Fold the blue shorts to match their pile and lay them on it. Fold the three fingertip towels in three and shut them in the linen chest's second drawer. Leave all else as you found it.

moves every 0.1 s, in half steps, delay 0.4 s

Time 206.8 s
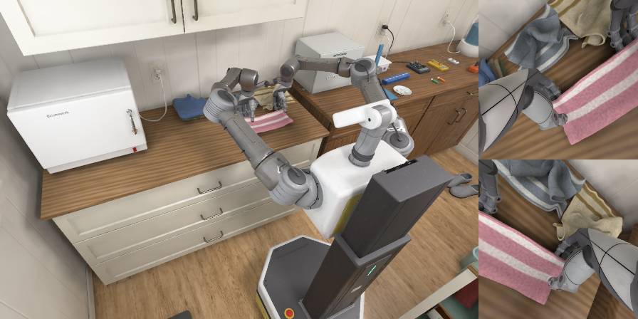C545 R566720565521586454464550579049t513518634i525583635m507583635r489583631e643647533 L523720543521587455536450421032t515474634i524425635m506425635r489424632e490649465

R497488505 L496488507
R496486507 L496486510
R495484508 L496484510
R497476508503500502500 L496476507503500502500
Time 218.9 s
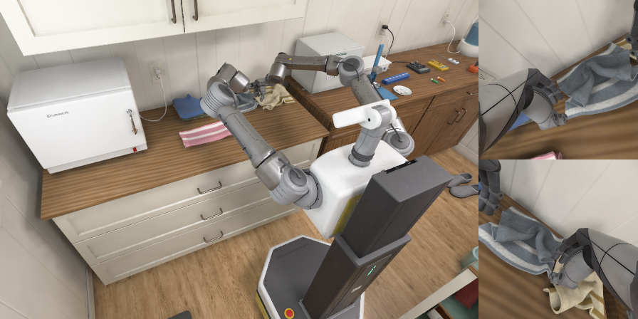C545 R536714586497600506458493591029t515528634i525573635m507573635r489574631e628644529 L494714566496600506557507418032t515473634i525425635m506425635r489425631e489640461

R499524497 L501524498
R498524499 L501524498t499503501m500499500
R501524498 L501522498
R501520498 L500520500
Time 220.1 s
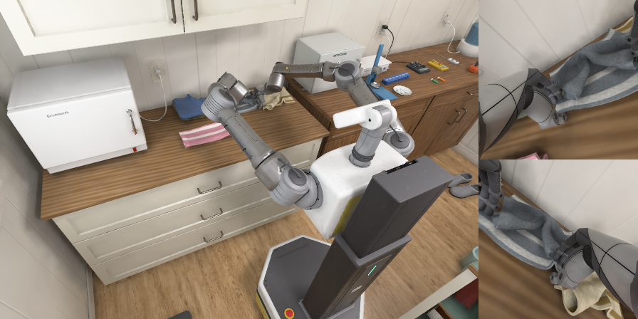C545 R536726586496600506458493591029t515528634i524573635m507573635r489574631e626650530 L493726567496600506557507418029t515472634i525427636m506427635r489426631e489646464

Rt500503500m500496500r500495500 Lt501494500i500506500m500505500r500505500
Rt500503501i500499500m500496501r500495500 Lt501495500i500507500m500505500r500505500
Rm500496500r500495500 Lt501495500i500508499m500505500r500505500
Rt501503500m500495500r500494500 L502506497t501495500i500503499m500505500r500505500
Rt501505500m500494500r500494500 Lt501495500m500505500r500505500
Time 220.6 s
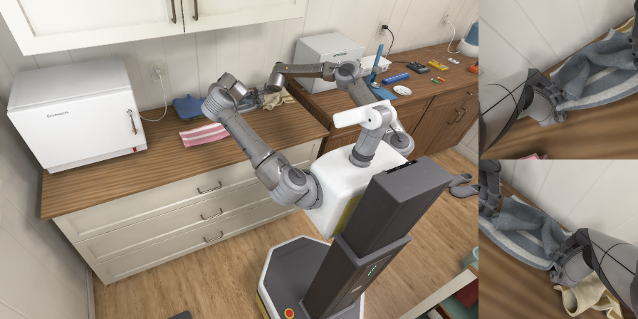C545 R535726586496600506458493591023t515532634i525571636m507570635r489569631e626650530 L493726567496600506557507418020t516467635i525430636m506431635r489431631e489646464

Rt501506500r500494500 Lt501495500m500505500r500506500
Rm500494500r500494500 Lt501494500m500505500r500506500
Rt501505500m500494500r500494500 Lt501494500m500505500r500506500
Rt501505500m500494499r500494500 Lt501493500m500506500r500506500
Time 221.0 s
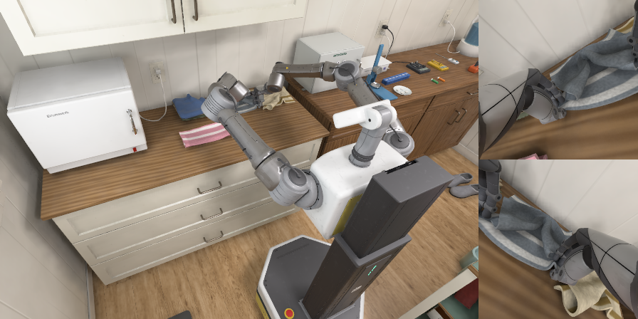C545 R536726586496600506458493591016t516535634i525571636m507564636r489562632e626650530 L493726567496600506557507418010t516462635i525434636m506438635r489438632e489646464

Rt501505500m500493499r500495500 Lt502491499m500506499r500505500
Rt501505500m500493499 Lm500505499
Rt501506500m500498499 Lt502489497i499504499m500504498r500499499
Rt501508499 Lt502484494i499508498m499506497
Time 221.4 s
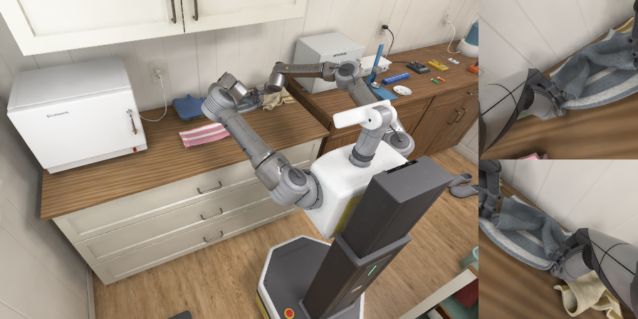C545 R536726586496600506458493591008t517541635i524570636m507559636r489555632e626650530 L493726567496600506557507418005t517459636i525433636m507442636r489445632e489646464

Rt501508497i500496499m499494497r500504500 Lt502480492i499510497m499507496
Rt501512495i500493498m499492497 Lt502482493i499507498
Rt502517493i499490497m499490496 Lt501488495
Rt502517494 Lt501488496
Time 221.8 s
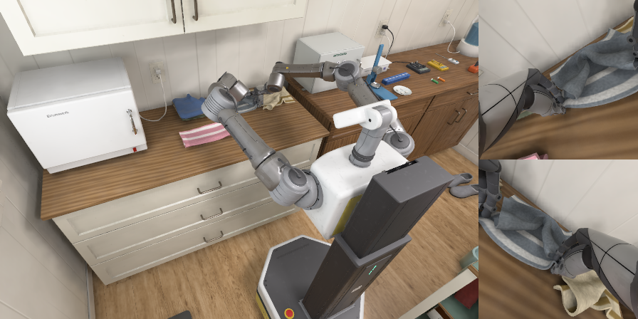C545 R536726586497600506458493591004t517544636i524570636m507558637r489551632e626650530 L493726567496600506557507418000t518455636i524437635m507442636r489447631e489646464

Rt502516494m499491497 Lt501488495
Rt502516494i500497499 Lt501488495
Rt502516494 Lt501489495
R503506499t502516494 Lt501489495
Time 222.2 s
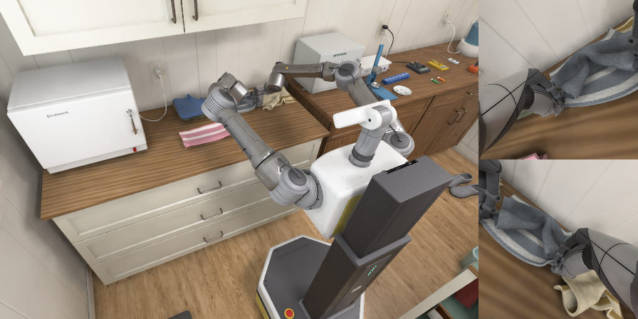C545 R536726586497600506458493591000t518545635i524564634m507558636r489555632e626650530 L493727567496600506557507418000t519449634i524438635m506444635r489446631e489646464

Rt502516494 Lt501489495
Rt502516494 Lt501489496
Rt502516494 Lt501489496
Rt502516494 Lt501489496
Rt502516494 Lt501489495
Rt502516494 Lt501489495m500505498
Rt502516494 Lt501489495
Rt502516494 Lt501489496
Rt502516494 Lt501489496
Rt502516494 Lt501488496
Rt502516494 Lt501489495
Rt502516494 Lt501489495
Rt502516494 Lt501489495
Rt502516494 Lt501489496
Rt502516494 Lt501489496
R503502499t502516494 L501500498t501489496
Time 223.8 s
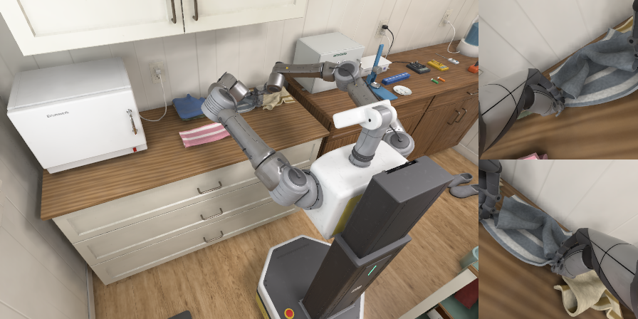C545 R535726586497600506458493591000t518545635i524563634m506557637r489555632e626650530 L493727567496600506557507418000t519449633i524438635m507445635r489446631e489646464

R503496499t502516494 L501494498t501489495
R504490498t502516494 L499488497t501489495
R503482495t502516494 L502480494t501489495
R505476492t502515494 L505474492t501490496
R506474490t501515494 L506474490t501490496
R506474487t501515495 L507476485t501490496
